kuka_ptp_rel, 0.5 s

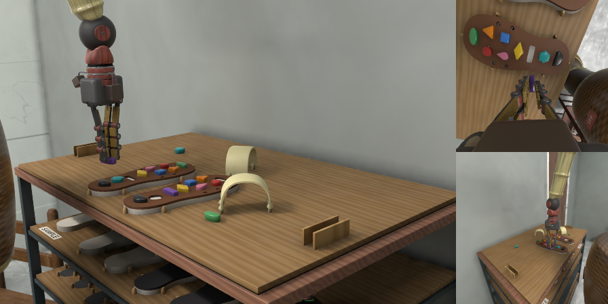R joints 16 3 51 108 1 18 62, 407 -107 82, 0 1 -100, -98 -17 0, 12. Torso joints 347. Base. Camera -280 -1153 369, 71 67 -24, 68 -73 -3

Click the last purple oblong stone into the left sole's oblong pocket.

PTP_REL {A1 7.11, A2 4.54, A3 -0.54, A4 -5.00, A5 0.16, A6 1.11, A7 7.18}
GRIP(6.9)
